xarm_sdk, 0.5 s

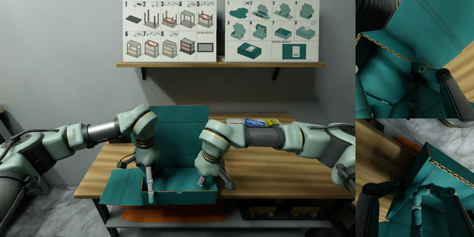R 480 -103 45, 22 1 -98, -1 100 0, 21, tips 0 -30 147, 7 11 142, -8 10 143. L 495 102 48, 1 0 -100, 30 95 0, 72, tips 0 6 145, 102 -57 123, -8 -6 147. Base. Head 0 31. Camera 116 -1 520, 86 0 -52, 0 -100 0
right.set_servo_cartesian([480.0, -103.3, 44.8, 179.8, 12.4, -179.7])
right.set_gripper_position(128)
right.move_thumb(0.0, -30.2, 147.0)
right.move_index(6.7, 10.9, 141.7)
right.move_middle(-8.4, 10.0, 142.7)
left.set_servo_cartesian([495.1, 102.1, 48.2, -180.0, 0.7, 162.4])
left.set_gripper_position(432)
left.move_thumb(0.0, 6.2, 145.0)
left.move_index(101.5, -57.3, 123.0)
left.move_middle(-7.6, -5.9, 147.4)
base.move(0.0, 0.0, 0.0)
head.move(-0.1, 31.0)

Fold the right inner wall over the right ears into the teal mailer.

right.set_servo_cartesian([474.7, -99.3, 28.6, 186.7, 2.1, -179.4])
right.set_gripper_position(405)
right.move_thumb(0.0, -41.0, 145.8)
right.move_index(40.3, 22.8, 146.4)
right.move_middle(-32.7, 18.9, 146.6)
left.set_servo_cartesian([495.8, 102.6, 45.5, -180.3, 1.1, 162.6])
left.set_gripper_position(344)
left.move_thumb(0.0, 0.4, 141.9)
left.move_index(99.5, -57.9, 124.2)
left.move_middle(-0.1, 0.5, 142.9)
base.move(0.0, 0.1, 0.0)
head.move(0.1, 31.1)
